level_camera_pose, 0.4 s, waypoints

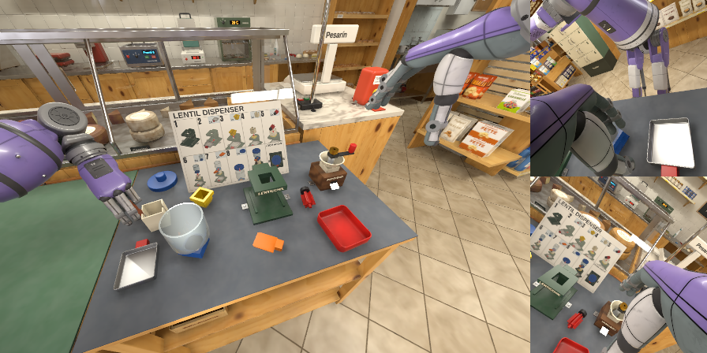R 220 119 281, -4 100 9, -32 -9 94, 96, tips 15 -12 123, 21 106 124, 4 106 125, -13 107 122. L -337 349 264, 6 100 -5, -79 8 61, 41, tips 15 -19 124, 24 -75 125, 6 -74 125, -10 -40 66. Base. Head 0 41. Camera 504, 0 66 75, 100 0 0
R555530320496600509468491594096t500500500i500500500m500500500r500500500 L416587316506600495421508561041t500500500i500500500m500500500r500500500 B500500500 E500500

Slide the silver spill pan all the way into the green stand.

L411604314503600492458509590041
